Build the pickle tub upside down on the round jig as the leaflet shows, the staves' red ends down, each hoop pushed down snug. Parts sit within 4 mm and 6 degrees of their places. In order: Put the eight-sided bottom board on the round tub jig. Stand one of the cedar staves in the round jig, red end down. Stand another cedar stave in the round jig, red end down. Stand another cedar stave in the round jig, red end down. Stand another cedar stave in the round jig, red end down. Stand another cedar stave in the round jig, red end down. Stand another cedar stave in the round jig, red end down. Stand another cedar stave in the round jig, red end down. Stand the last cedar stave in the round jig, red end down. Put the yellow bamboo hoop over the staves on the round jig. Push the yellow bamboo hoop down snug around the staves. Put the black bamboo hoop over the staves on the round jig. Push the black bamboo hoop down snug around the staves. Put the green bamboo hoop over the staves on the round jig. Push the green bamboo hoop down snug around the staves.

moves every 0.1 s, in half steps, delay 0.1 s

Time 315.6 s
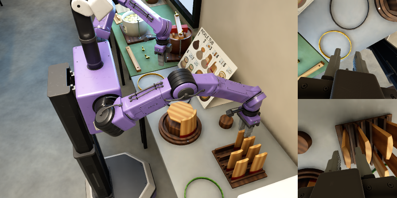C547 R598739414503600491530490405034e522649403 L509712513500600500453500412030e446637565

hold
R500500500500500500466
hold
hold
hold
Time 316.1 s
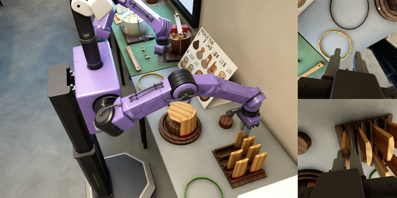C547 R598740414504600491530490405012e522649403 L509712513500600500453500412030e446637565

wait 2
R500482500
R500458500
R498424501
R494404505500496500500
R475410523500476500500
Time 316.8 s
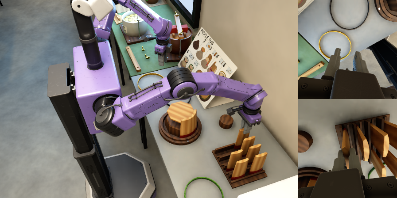C547 R598734414504600491530490405012e521647403 L509712513500600500453500412030e446637565

R452436545498454501500
R428472564498432501500
R419494575500422503500e455442496
R414508578501416502500e461452491
R413512580501414502500
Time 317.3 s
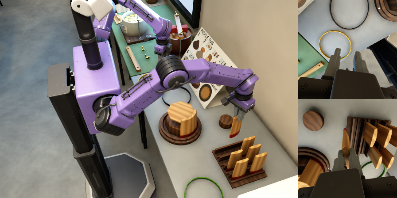C547 R588722423507599492560490421012e512633403 L509712513500600500453500412030e446637565

R412514578501414502500
R412514578501414502500
R412512578501414502500
R412512578500416503500
R415512576500418503500
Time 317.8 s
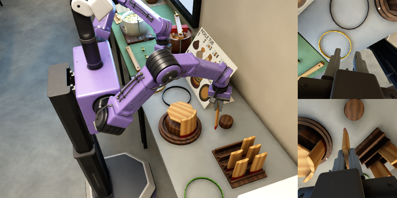C547 R569725440509600498596490472012e505626401 L509712513500600500453500412030e446637565

R421512571500424503500
R436510558501438502500
R453506541500454500500
R472504523500474500500
hold
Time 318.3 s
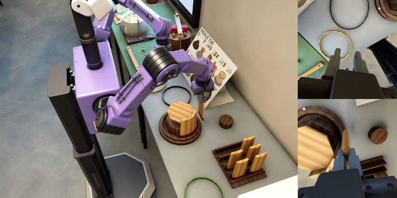C547 R554727454508600502597492524012e503625401 L509712513500600500453500412030e446637565

hold
R500500500
hold
R499502498
R486510496
R472522492502500499500
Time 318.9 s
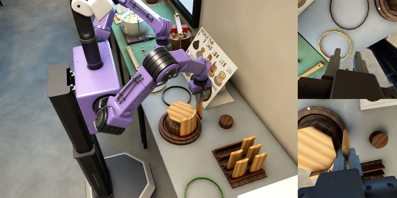C547 R552727456508600502595492529012e503625402 L509712513500600500453500412030e446637565

R465534490
R470542491
R479542494
R490538498
R496524498
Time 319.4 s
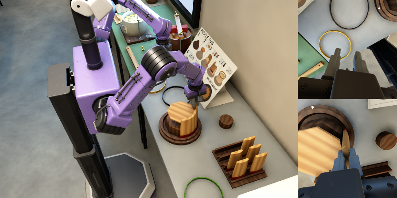C547 R546734454509600503595491529012e503624403 L509712513500600500453500412030e446637565

hold
R499502498500498500500
hold
hold
R500502500500500500516
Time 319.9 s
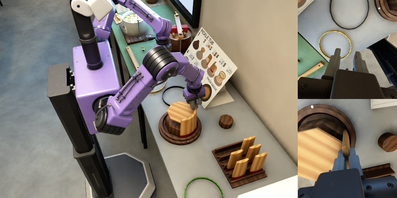C547 R546737454509600503595491530012e503625404 L509712513500600500453500412030e446637565

hold
hold
hold
R500496500
R500482500
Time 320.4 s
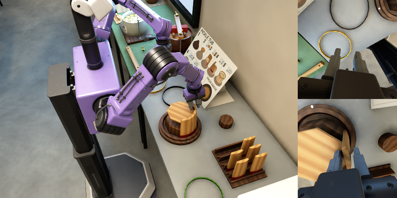C547 R546738454509600503595491530028e503625404 L509712513500600500453500412030e446637565

R503464497500502500500
R519448485500516500500
R539442465500532500500
R565456441500552500500
R584478423500568503503
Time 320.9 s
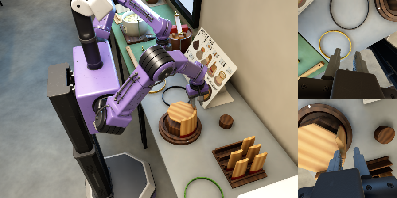C547 R550729451509600502598490519028e501622401 L509712513500600500453500412030e446637565

R596494413500578503500
R600500410500582500500
R600500410499582498500
R597500410499582498500
R597500410499582498500
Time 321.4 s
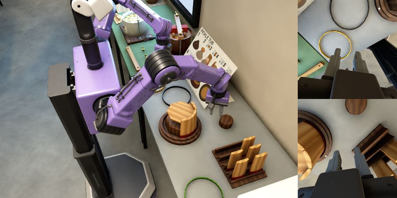C547 R570727432508600497592491462031e504625399 L509712513500600500453500412030e446637565

R598500409500582500500
R600500410500582500500
R598500411500580500503
R589504419499574498500
R576510429499564498500
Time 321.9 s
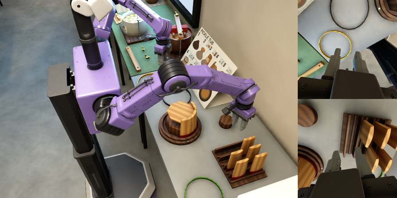C547 R591727413504600493553492416034e514635399 L509712513500600500453500412030e446637565

R555520450499546498500
R534528469499528498500
R515524487
hold
R500504500500502500500
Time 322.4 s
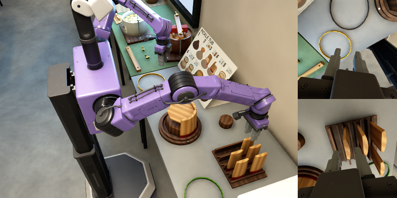C547 R601732404503600492528491405034e521647398 L509712513500600500453500412030e446637565

hold
R500500500500500500500
R500502500
R500514497
R500530497499498498500
R500542497
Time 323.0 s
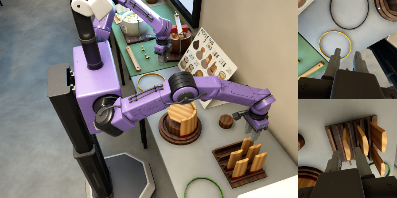C547 R601733404503600492528491404034e522648398 L509712513500600500453500412030e446637565

R500542497497498500500
R500530497
hold
R500504500
hold
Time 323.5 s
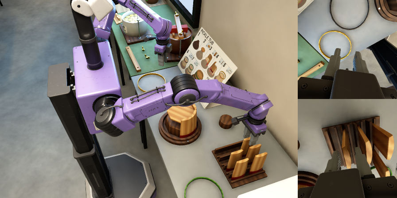C547 R601740404503599490529490405034e523651399 L509712513500600500453500412030e446637565

R500500500500500500466
hold
hold
hold
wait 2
R500480500
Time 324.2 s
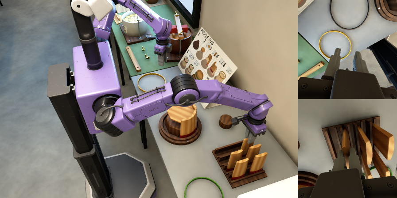C547 R601740404503599490529490405012e523651399 L509712513500600500453500412030e446637565

R500458500
R498424501
R494404505500496500500
R476410525500474500500
R457434548500450500500
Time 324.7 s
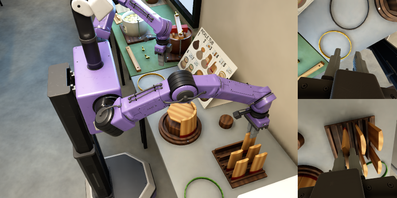C547 R601727404503599490530490405012e521646398 L509712513500600500453500412030e446637565

R438468569500430500500
R428490580500420500500
R424504584501416502500e461450493
R424508584500414503500e467460491
R424508584500414503500
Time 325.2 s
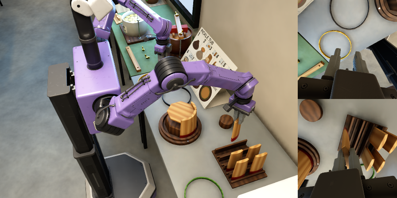C547 R587722419508599494574490434012e512632399 L509712513500600500453500412030e446637565

R422508585501414502500
R422508585501414502500
R422508585501414502500
R422508585500414500500
R422510585500414500500
